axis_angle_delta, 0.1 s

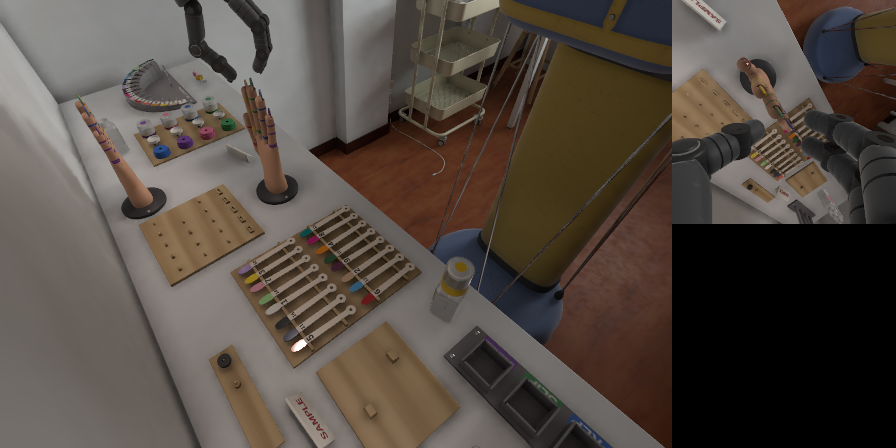R 669 -309 1090, -17 24 -95, -82 51 28, 39, tips 0 -32 177, 15 30 178, -15 30 178. Base. Camera 853 332 1365, -32 -58 -75, -85 53 -5

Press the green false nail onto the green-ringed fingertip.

position: -0.1 0.0 0.1; rotation: -0.36 -0.28 0.89 9.2; gripper: 4.5; thumb: 0.0 -0.3 0.0; index: 0.0 0.3 0.0; middle: 0.0 0.4 0.0
